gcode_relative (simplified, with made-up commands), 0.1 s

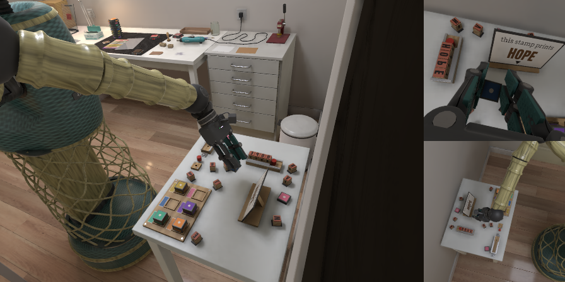R 804 -34 864, 56 -13 -82, -23 -97 0, 31. Base. Camera 991 -583 1427, -33 70 -64, 93 35 -10

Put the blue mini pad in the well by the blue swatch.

G91 G1 X-16.4 Y-16.2 Z0.4 A0.0 B0.0 C0.9 S19.0
